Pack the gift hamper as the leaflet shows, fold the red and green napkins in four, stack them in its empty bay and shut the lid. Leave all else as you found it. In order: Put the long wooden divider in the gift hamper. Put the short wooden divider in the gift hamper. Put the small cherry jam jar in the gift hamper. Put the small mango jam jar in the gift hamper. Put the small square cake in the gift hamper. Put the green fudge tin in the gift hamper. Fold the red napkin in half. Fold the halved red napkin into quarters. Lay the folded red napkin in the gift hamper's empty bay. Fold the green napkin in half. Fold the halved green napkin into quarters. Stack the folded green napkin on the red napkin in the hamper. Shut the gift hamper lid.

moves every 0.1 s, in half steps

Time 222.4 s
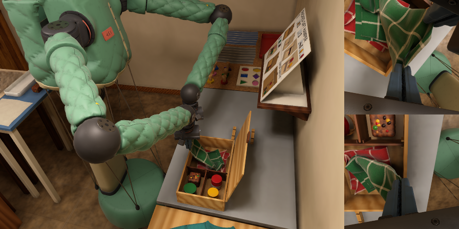C542 R496747469502599510400502507003e436627373 L501745491497599489401496491003e548651607

R487508505
hold
L501496504
hold
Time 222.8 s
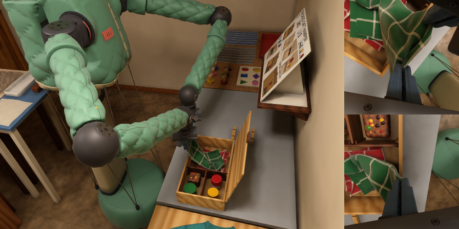C542 R493750470502599510400502507003e435630373 L498748492497599489401496491003e548652607

hold
R521472495 L522472497
R544444487 L547448489
R554432485 L558436486
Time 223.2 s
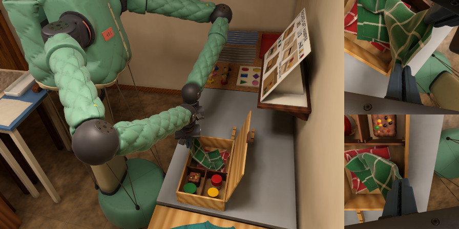C542 R498744468502599510400502507003e435626373 L503743490497599489401496491003e549648608

R554434487 L556438486
R552434487e516466504 L556438486
R554434487e518464506 L556438486
R552438487e518468506 L554442487
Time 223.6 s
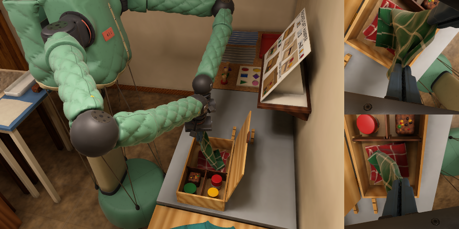C542 R510731465502599510400502507003e436619373 L516730487497599490401496491003e551639609

R550442488e520472507 L554444487
R550446488500502498500e519480510 L553450489
R550444488e521478511 L555446489
R549446488 L553450489e502476493
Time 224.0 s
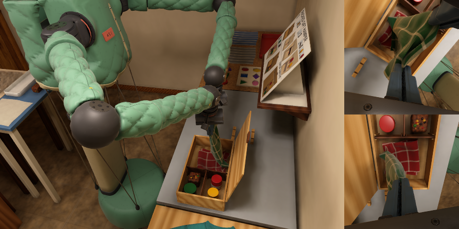C542 R521719461503599510400502508003e439612374 L528719483497599489401496491003e552632610

R549450490 L551454490500502500500e502476491
R545456491 L549458490
R541464490498502500500 L545466491500500500500
R541468490 L541470490
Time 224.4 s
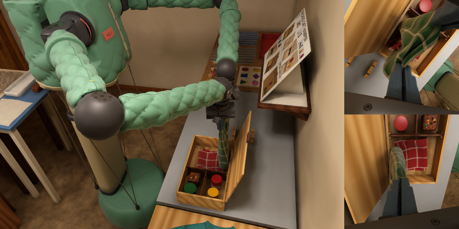C542 R532710459503599510400502508003e442608376 L539711481496599490400495491003e552627609

R535474493 L537474491500500500500
R520482497 L522482497
R504492501500500498500
hold
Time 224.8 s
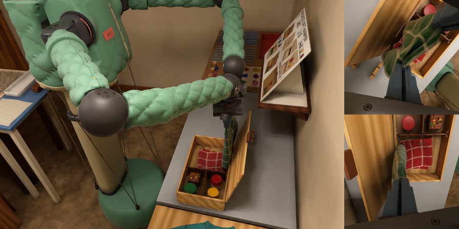C542 R537707457503599510400502508003e444607377 L544708479496599490400495491003e553625609

L497496503
hold
hold
L501498506
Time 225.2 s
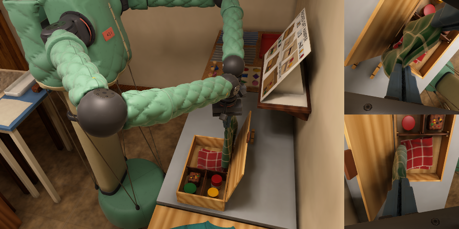C542 R537707457504599510400503508003e444607377 L544708479496599490400495491003e553625609

R499498506 L502498508
hold
L499498504
hold
